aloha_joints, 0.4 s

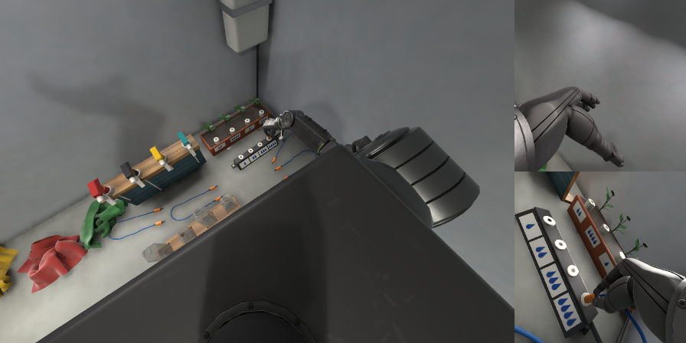R joints 8 33 -8 68 57 -43 -48, 498 -372 74, 6 -10 -99, 88 47 1, 0, tips 8 31 104, 14 44 105, 5 38 53, -8 36 48, -18 34 43. L joints 47 95 -6 143 61 -67 139, 430 285 710, 77 -56 -30, -60 -80 -3, 81, tips 13 10 103, 18 -89 104, 3 -89 105, -11 -90 102, -24 -88 86. Torso joints 916. Base. Head -34 66. Camera 97 -28 784, 34 -23 -91, -56 -83 0
[0.817, 1.656, -0.109, 2.499, 1.057, -1.174, 2.425, 1.00, 0.013, 0.010, 0.103, 0.018, -0.089, 0.104, 0.003, -0.089, 0.105, -0.011, -0.090, 0.102, -0.024, -0.088, 0.086, 0.143, 0.567, -0.134, 1.193, 0.993, -0.756, -0.837, 0.00, 0.008, 0.031, 0.104, 0.014, 0.044, 0.105, 0.005, 0.038, 0.053, -0.008, 0.036, 0.048, -0.018, 0.034, 0.043, 0.916, 0.000, 0.000, 0.000, -0.593, 1.148]

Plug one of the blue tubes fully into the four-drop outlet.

[0.755, 1.562, -0.009, 2.496, 1.048, -1.261, 2.376, 1.00, 0.013, 0.010, 0.103, 0.018, -0.089, 0.104, 0.003, -0.089, 0.105, -0.011, -0.090, 0.102, -0.024, -0.088, 0.086, 0.144, 0.572, -0.134, 1.190, 0.995, -0.764, -0.837, 0.00, 0.013, 0.045, 0.100, 0.016, 0.033, 0.101, 0.005, 0.037, 0.053, -0.008, 0.036, 0.048, -0.018, 0.034, 0.043, 0.915, 0.000, 0.000, 0.000, -0.593, 1.147]
